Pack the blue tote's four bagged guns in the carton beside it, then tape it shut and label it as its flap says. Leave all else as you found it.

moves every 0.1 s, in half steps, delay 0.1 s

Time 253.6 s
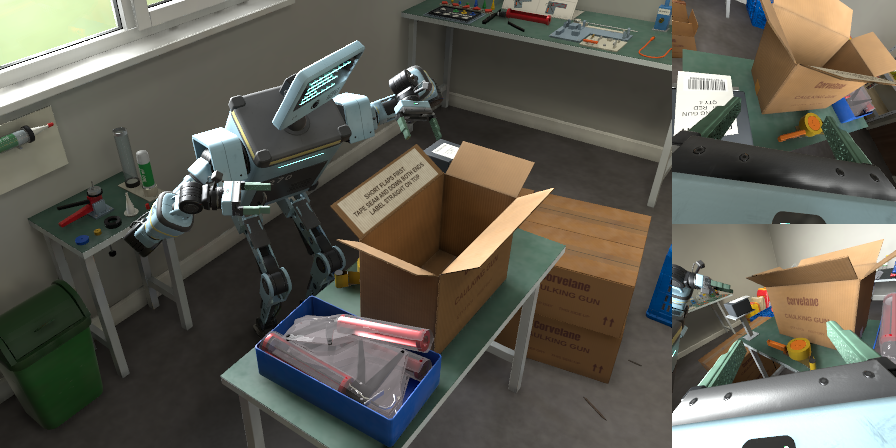C535 R445746641599508509509501400110e339793662 L560740714526550417413474457110e574749821

hold
R500498500 L500498500
R500490500e498490502 L500490500e498490502
R500480502e496478502 L500480502e496478504
R498474502e496470504 L500472502e496468506
R498468500e496464504 L498466502e494460508
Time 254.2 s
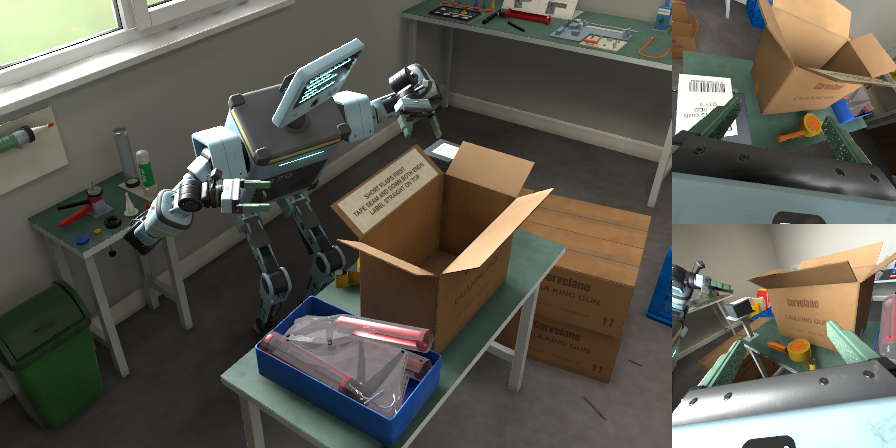C535 R445743641599508509509501400110e339790662 L560738714526550417413474457110e574747821

R500458500e496454502 L498460500e492450510
R500450500e496448500 L500452500e491442512
R500446500e496444498 L500446500500500500500e489434513
R500452500e496450500 L500450500e490440510
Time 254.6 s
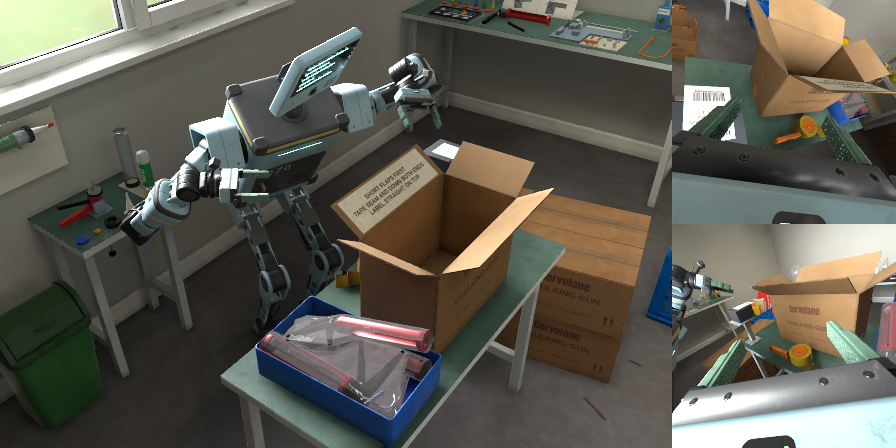C535 R444734641599508509509501400110e338780662 L560729714526550417413474457110e572736823

R500456500e498454502 L500456500e492446508
R500458500e498458502 L500458500e492450508
R500456500498500498500e498458500 L500458500e492448508
R500460500e498460500 L500460500e492452508
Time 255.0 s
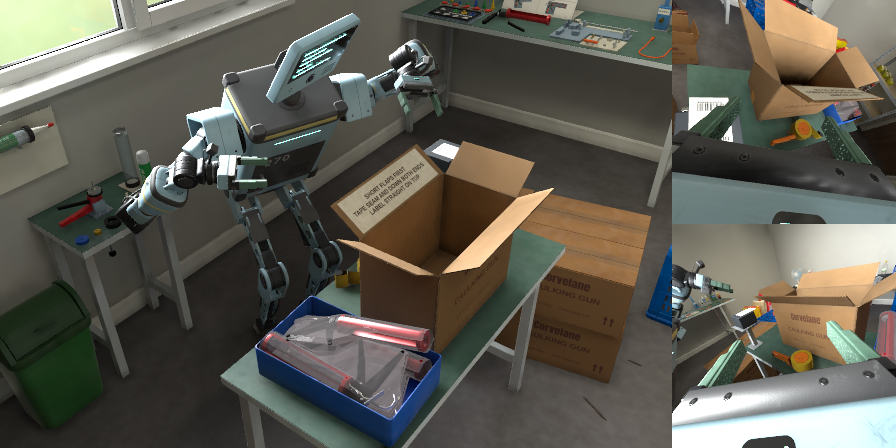C535 R444724641599508509509501400110e338769662 L560718714526550417413474457110e570723825

R500466500e498464502 L500466500e494458506
R500466500e500464502 L500466500e494460506
R500464500e500462502 L500462500e494456506
R500458500e500458500 L500458500498500498500e492450508
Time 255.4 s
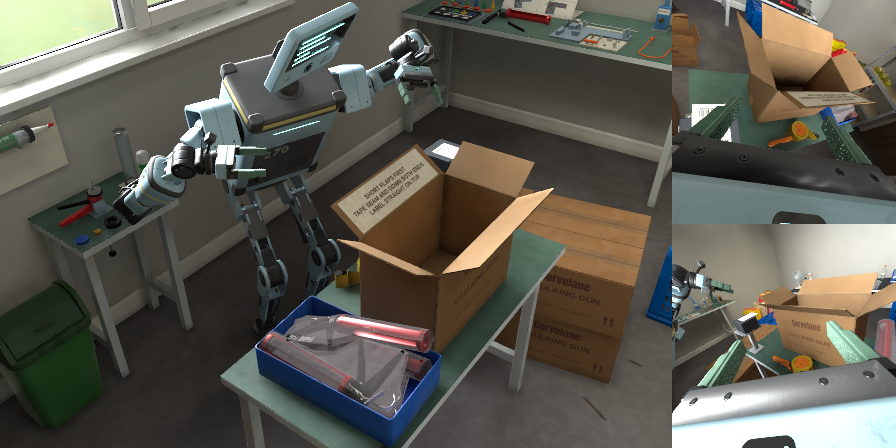C535 R444716641599508509509500400110e337761662 L560710714526550417413474457110e568713827

R500458500e500456502 L498458500e492450508
R500456500e500454502 L498456500e492446506
R500456500e500454502 L500454500e492442506
R498454500e500452502 L500452500e490440508
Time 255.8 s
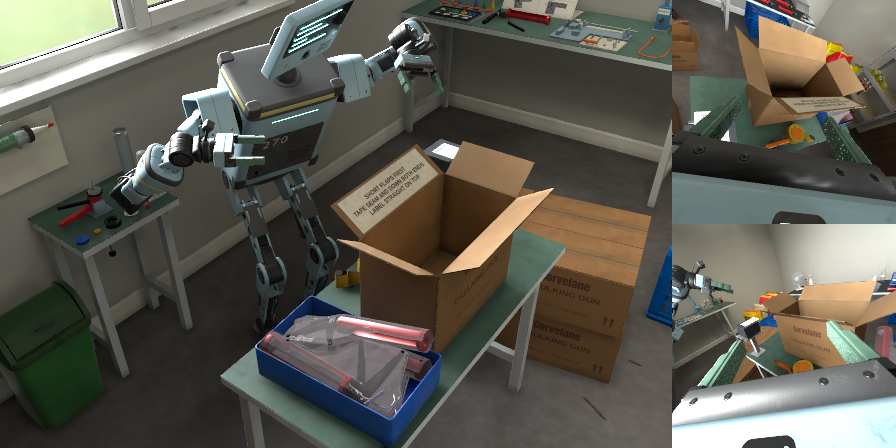C535 R444706641599508509509500400110e337752663 L559701714526549417413474458110e567702828

R498452500e500452502 L500454500e490442508
R500452500e500452502 L500454502e490442508
R500454500e500454504 L500454502e488440511
R500458500e498456506 L500456500e488440511
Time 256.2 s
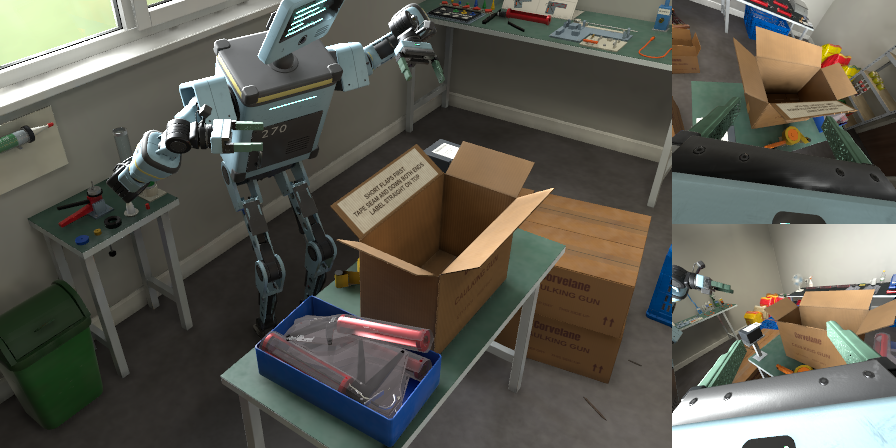C535 R444696641599508509509500400110e337741663 L559690714526549417413474458110e565689830

R500460500e498456506 L500458500e488440509
R498456500498500500500e500456506 L498456502e486438511
R498454502e500456508 L498456502e485436513
R500458502e500454508 L500456500e485432513
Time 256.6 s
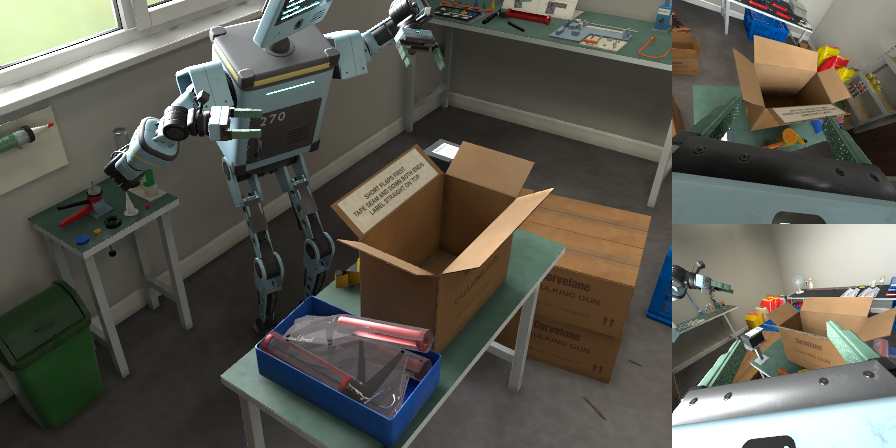C535 R444686641599508509509500400110e337732664 L559681714526549417413474458110e562675832

R500460500e500456510 L500460500e482430511
R500460498e500456510 L500460500e481426513
R500464498e501458512 L500466498e478426511
R500474498502502500500e501462516 L502474498e480428509
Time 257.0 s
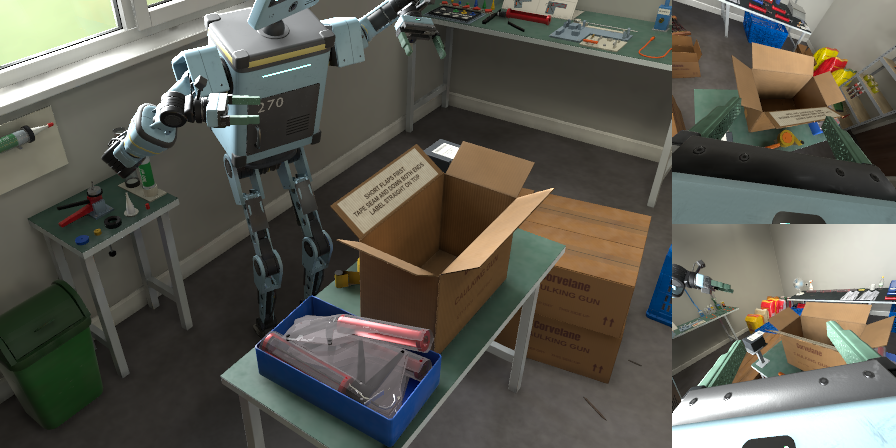C535 R444677642599507509509499400110e338722666 L559671715526549417413474458110e558660835

R502486498e501472516 L502484498e482438505
R502494496502500502500e500480510 L502492496502500502500e488458501
R504506496 L504504496e496482496
L502502498
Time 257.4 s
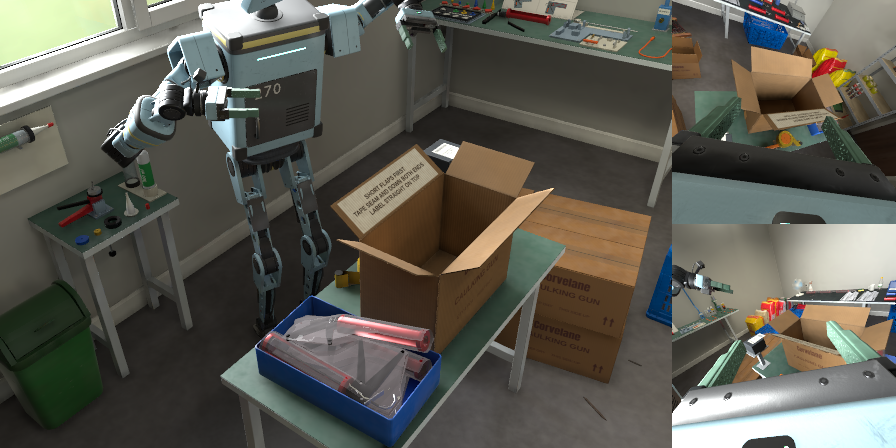C535 R444674641599508509509500400110e338716669 L560668714526550417413474457110e555646836

R500496500 L500496500
hold
hold
hold
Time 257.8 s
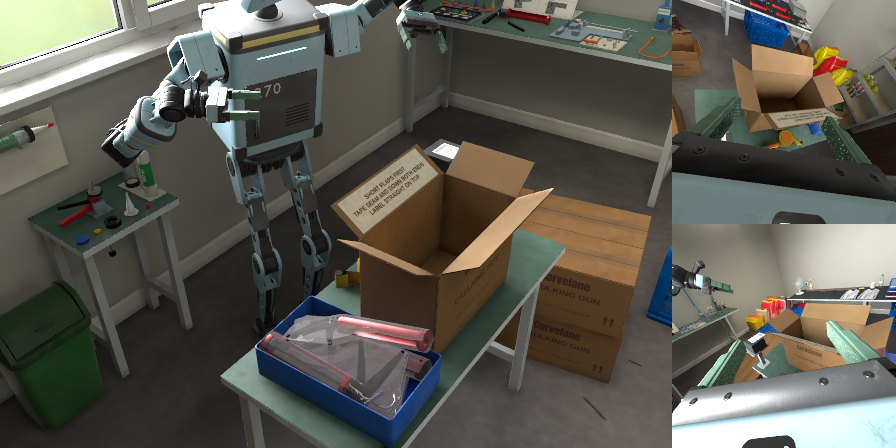C535 R445674641599508509509501400110e338716669 L560669713525550418413474457110e555646836

L500496500
L504490500496498500500
L510482498490498500500
L514476497484498501500e498508508
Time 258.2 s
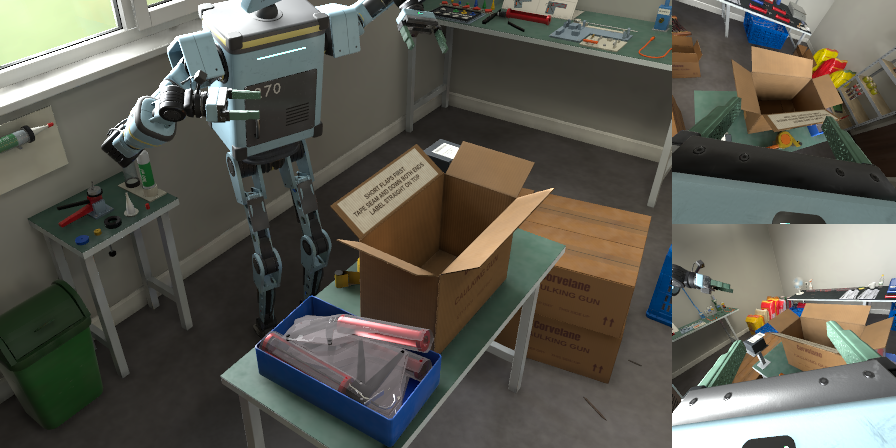C535 R445674641599508509509501400110e338716669 L561667713526549417414473457110e555646836

L518470497480496501500e497506512
L522460497476496503500e499512512
L524454497474498503500e501516512
L526450497470498501500e501518514
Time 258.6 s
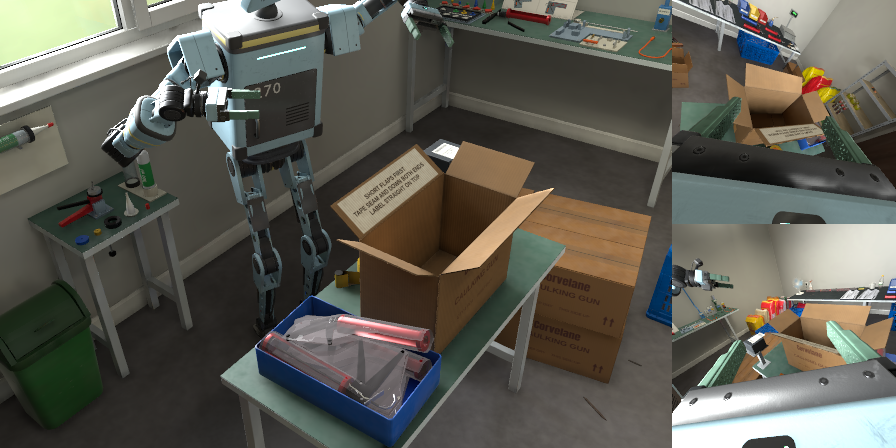C535 R445674641599508509509501400110e338716669 L565660712527536411415465460110e554648838

L526442501466498502500e501522516
L524444503464502504500e503526516
L520440507462506504500e503528516
L517440511462508502500e503530516
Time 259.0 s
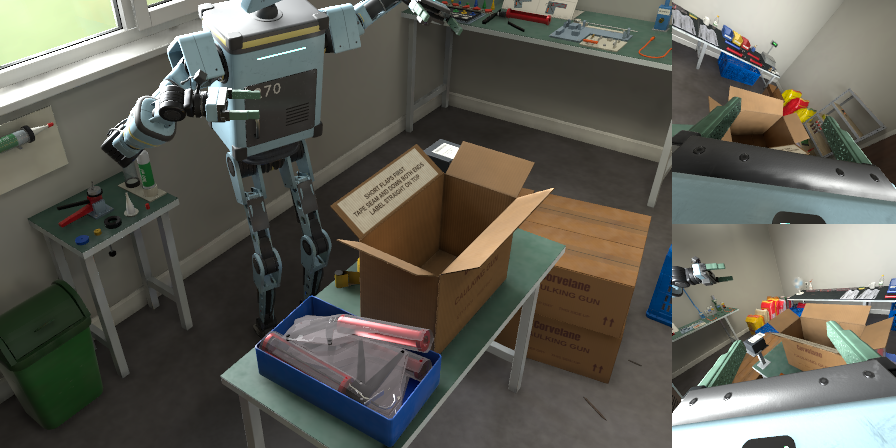C535 R445674641599508509509501400110e338716668 L570649712526513404416454471110e555653841

L513446511464512502500e506534510
L505452514468518501500e506536510
L497458516470522501500e506536510
L489468517474526501500
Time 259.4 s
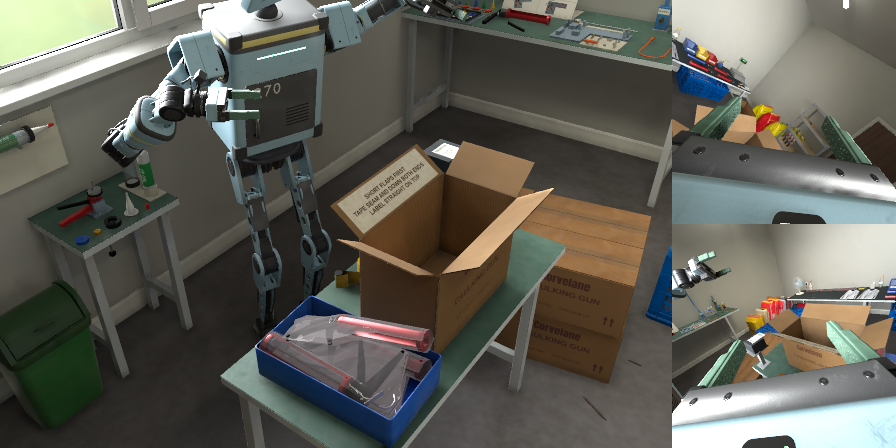C535 R445674641599508509509501400110e338716669 L572637715515488402415448493110e556659844

L483480515480528501500
L477496513486532501500e510538500
R500500500 L470510511494534498500e510536498
L466526508502536498500e512536493
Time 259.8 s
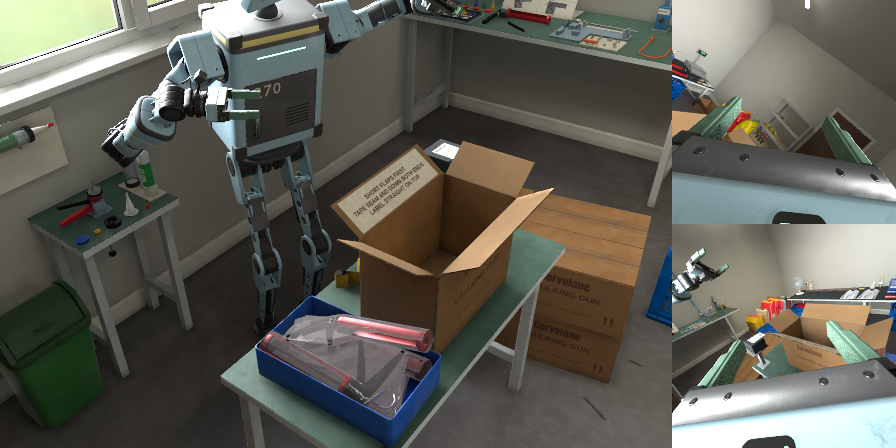C535 R445674641599508509509501400110e338716669 L568635718493475403417448519110e557667845

L464540504510536498500e514534489
L464556500518534495500e515532483
L468568499526532495500e513528485
L472584499532530497500e513524483
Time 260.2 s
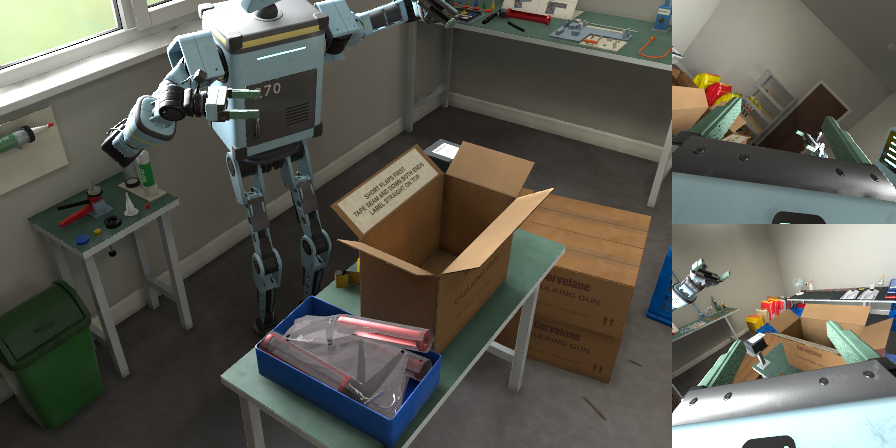C535 R445674641599508509509501400110e338716669 L560644719468485407423447535110e560674843

L478590499538526494500e515524481
L484596499544520494500e515520479
L492602500548516494500
L500598504550512492500
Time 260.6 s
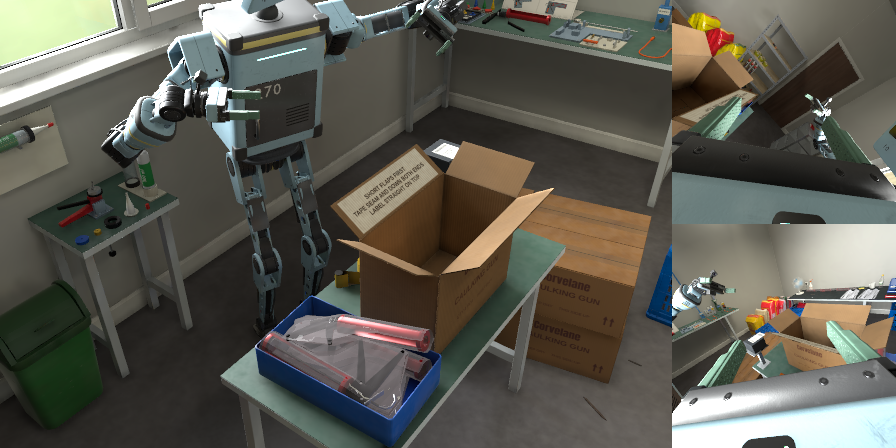C535 R445674641599508509509501400110e338716668 L556665719452513414427439531110e563679838

L508600508552506492500e515514473
L516596509552500492500e513506477
L523586513550496490500e511500477
L527584515550492490500e511504477
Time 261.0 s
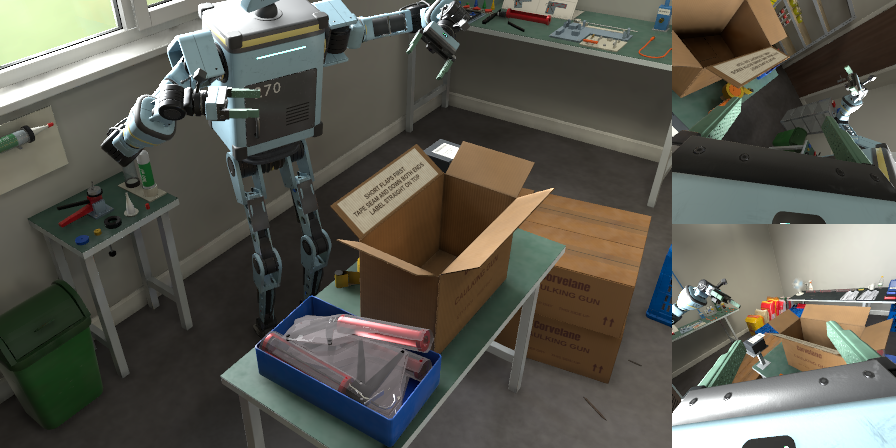C535 R445674641599508509509501400110e338715669 L558686721451547427424436510110e566682833

L531570517545488488500e511498475
L535562518543488488500e509498480
L535550520538486488500
L533542519534486488500
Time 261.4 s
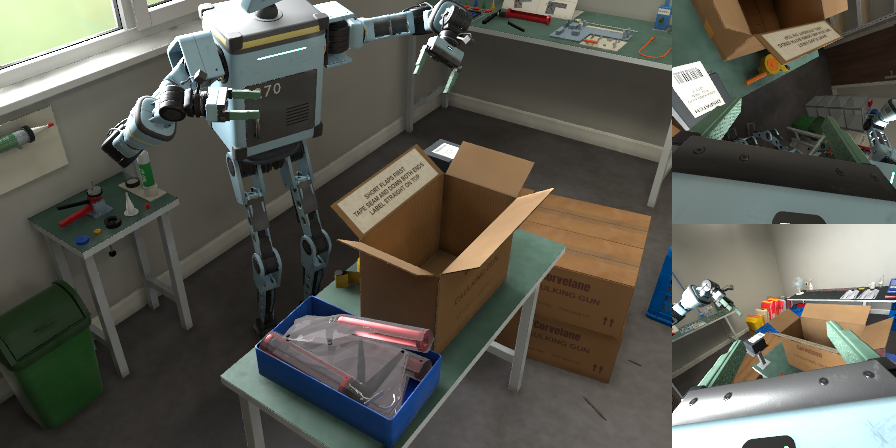C535 R445674641599508509509501400110e338716668 L565700725461573443419444483110e568682828

L529536517530486489500
L527528515524488491500
L523520513518490493500
L519512511514492493500e502492496
